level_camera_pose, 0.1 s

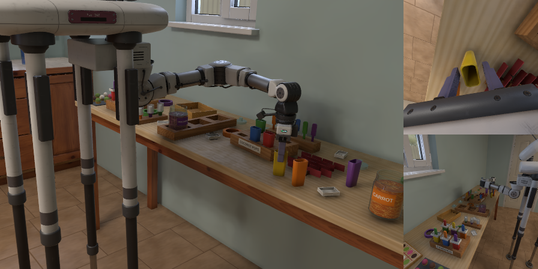R 295 473 1248, 0 100 1, 21 -1 98, 47. Base. Camera 1407, 1 31 95, 100 -4 0
R574618562500600501521499598047 B500500500

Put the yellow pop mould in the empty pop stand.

R574618562500600501521499598023
